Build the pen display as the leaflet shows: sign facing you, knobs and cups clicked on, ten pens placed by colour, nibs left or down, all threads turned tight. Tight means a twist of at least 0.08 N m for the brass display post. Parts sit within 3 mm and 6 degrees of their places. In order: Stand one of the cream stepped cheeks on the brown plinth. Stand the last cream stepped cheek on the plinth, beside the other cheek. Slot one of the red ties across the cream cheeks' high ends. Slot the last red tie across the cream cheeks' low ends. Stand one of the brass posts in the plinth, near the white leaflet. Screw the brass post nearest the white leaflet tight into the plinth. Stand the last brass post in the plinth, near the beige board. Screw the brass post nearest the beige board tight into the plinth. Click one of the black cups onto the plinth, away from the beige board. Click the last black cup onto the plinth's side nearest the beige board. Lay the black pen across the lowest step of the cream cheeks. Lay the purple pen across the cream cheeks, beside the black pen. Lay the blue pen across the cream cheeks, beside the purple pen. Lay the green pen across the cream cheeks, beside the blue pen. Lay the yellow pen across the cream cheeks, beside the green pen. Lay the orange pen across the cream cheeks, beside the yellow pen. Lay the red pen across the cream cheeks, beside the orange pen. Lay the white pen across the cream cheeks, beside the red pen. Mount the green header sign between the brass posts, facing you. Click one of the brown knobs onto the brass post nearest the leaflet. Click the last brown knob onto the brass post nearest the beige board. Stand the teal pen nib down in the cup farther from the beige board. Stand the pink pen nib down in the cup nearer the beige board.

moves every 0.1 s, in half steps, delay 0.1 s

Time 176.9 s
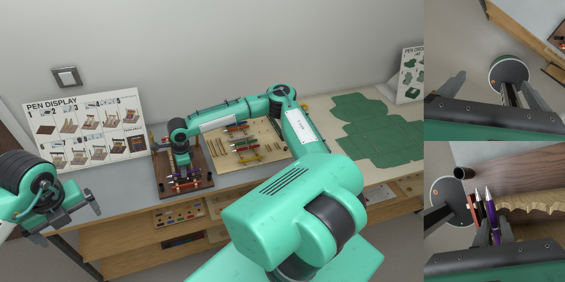C548 R479715394505599485472516595021e566643424 L423648312500600500579500562110e390618229

R504498498
R502480498
R502458500
R517446521504500502500
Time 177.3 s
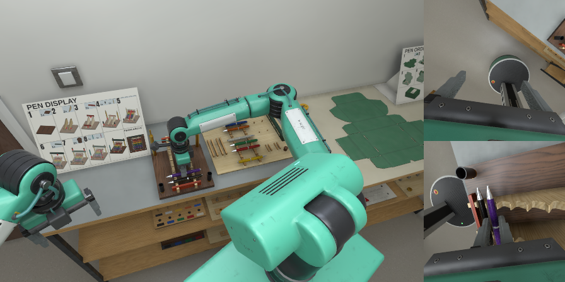C548 R479712394505599485472516595018e566642424 L423648312500600500579500562110e390618229

R538444549508500502504
R555458572510500502500e566476506
R563474584510500504500e572482503
R565488590512500504500e574492501
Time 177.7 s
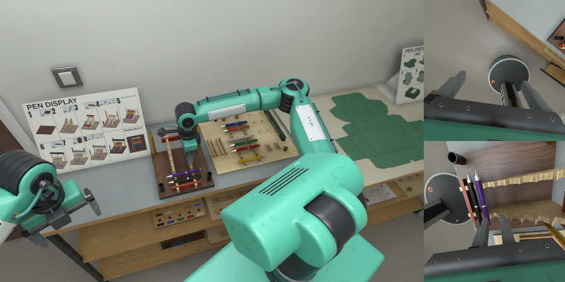C548 R487703405503599490472510595022e575637425 L423648312500600500579500562110e390618229

R565494590512500504500e574500499
R565498590512500504500e570498495
R567502590512500504500
R565506588514500503500
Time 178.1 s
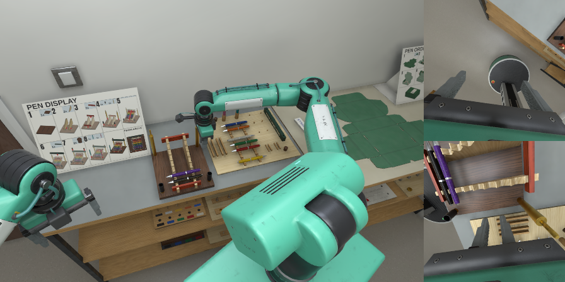C548 R500702424500600499471501596022e591635424 L423648312500600500579500562110e390618229

R563506588514500503500
R565512588512500502500
R565512588512500502500e546508490
R563516588512500504500e548506488
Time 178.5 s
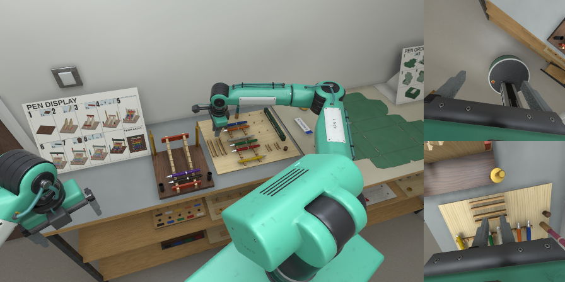C548 R511704441498600506471493596022e604638423 L423648312500600500579500562110e390618229

R563518588514500503500e542506488
R563526586514500503500
R559528582512500504500
R553532570510500504500
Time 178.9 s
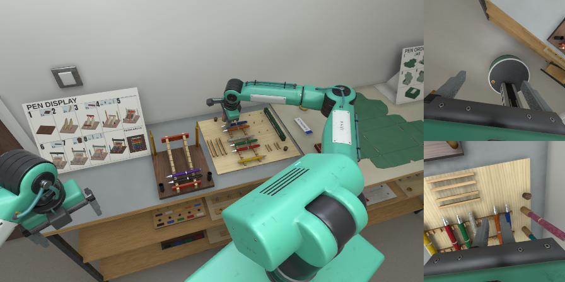C548 R526709462495599516472483594022e614639420 L423648313500600500579500562110e390618229

R542534556510500502500
R525534533
R513530516
R504518502
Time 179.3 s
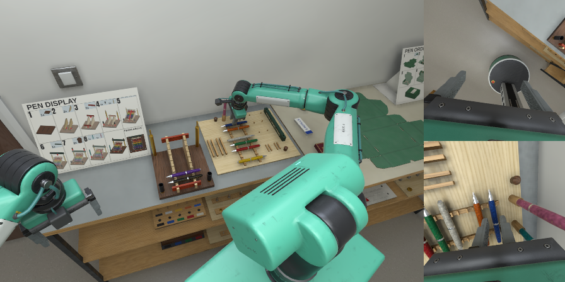C548 R533717472494598521472479593022e618643419 L423648313500600500579500562110e390618229

R500506498
hold
hold
R500508500
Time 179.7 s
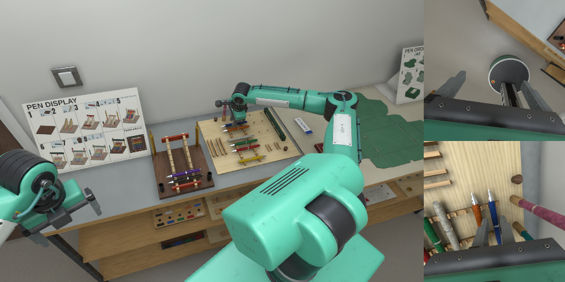C548 R533718472494598521472478593022e618644419 L423648313500600500579500562110e390618229

R500520504e490504506
R500524504e488502504
R498520502
R498512500
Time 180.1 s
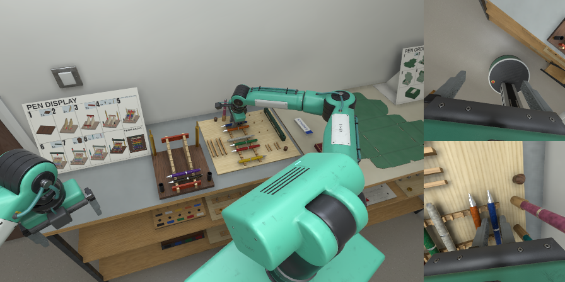C548 R533723473494598521472478593022e617645419 L423648313500600500579500562110e390618229

R500506500
hold
hold
R500498500500500502487
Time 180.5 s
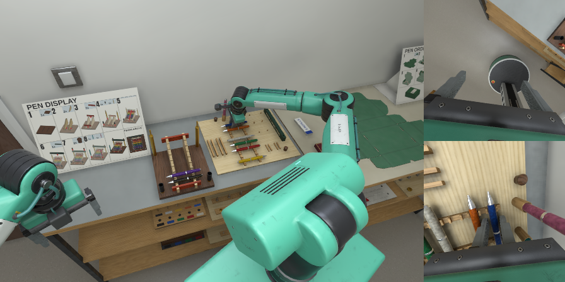C548 R533724473494598521472478593022e616645419 L423648313500600500579500562110e390618229

hold
R502498498
hold
R502494498
R500474498500500500496
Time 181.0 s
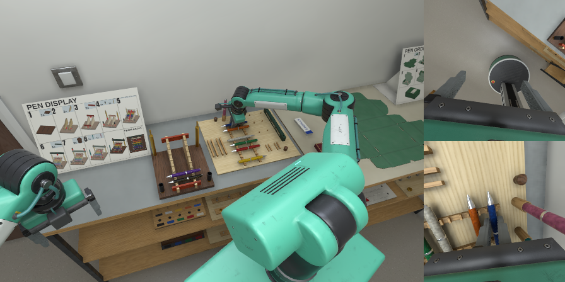C548 R533724474493598521472478593013e616645419 L423648313500600500579500562110e390618229

R500448496500500500504
R496418492
R491400486
R483394477498500498500e494462500
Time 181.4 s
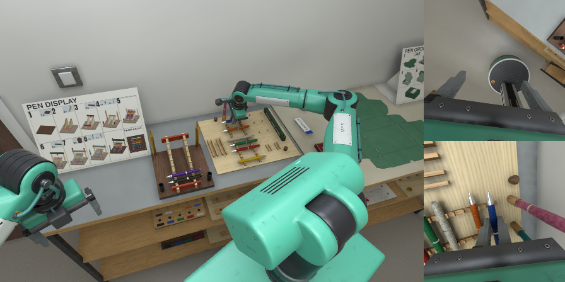C548 R533717473493598521472478593013e618643419 L423648313500600500579500562110e390618229

R477398467494500498500e486458503
R464406451492500496500
R454416440492500496500
R445432426490500496500
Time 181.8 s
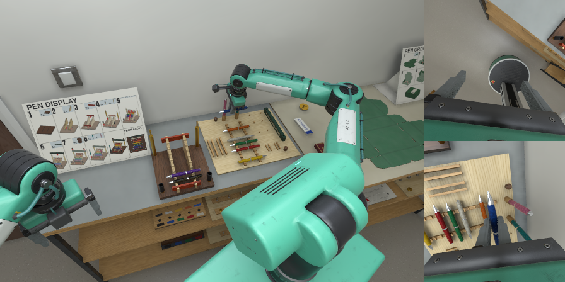C548 R528694467494598518472481594013e616635419 L423648313500600500579500562110e390618229

R441446420488500496500
R435462414488500496500
R433474412488500496500e440480512
R431486409486500497500e438478510
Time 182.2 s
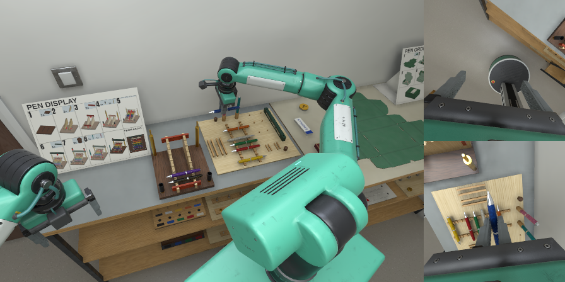C548 R516682451497599511471489595013e608630421 L423648313500600500579500562110e390618229

R431496409486500497500
R431506409486500497500
R433512410488500498500
R435520412488500498500e428506507
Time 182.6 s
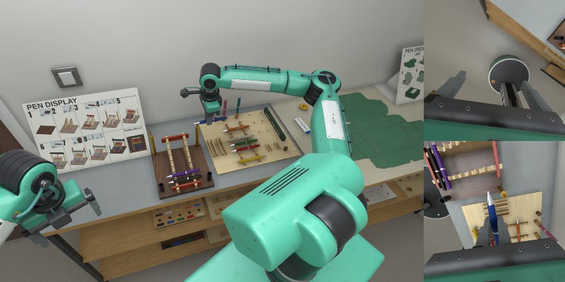C548 R503681434500600502471498596013e594627423 L423648312500600500579500562110e390618229

R435528412488500496500e426508505
R435538414488500496500e424514503
R437546418488500496500e426522501
R443554426488500498500e430528499
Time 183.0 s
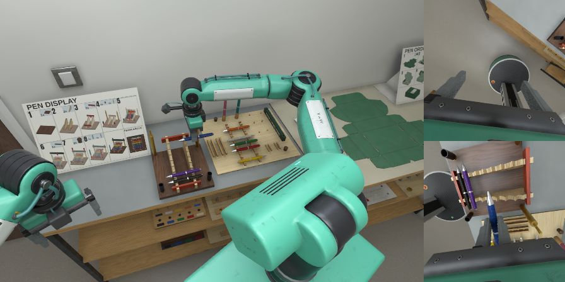C548 R487687413503600493472508596013e579629424 L423648312500600500579500562110e390618229

R451564432490500498500e434532496
R466568451494500500500
R481566471496500500500
R494554490
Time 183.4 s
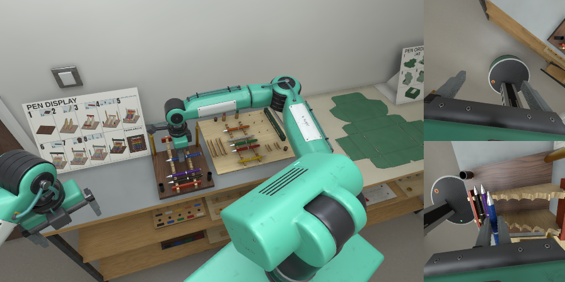C548 R476700400505599486472515595013e566635423 L423648312500600500579500562110e390618229

R500538498
R502518500
hold
hold
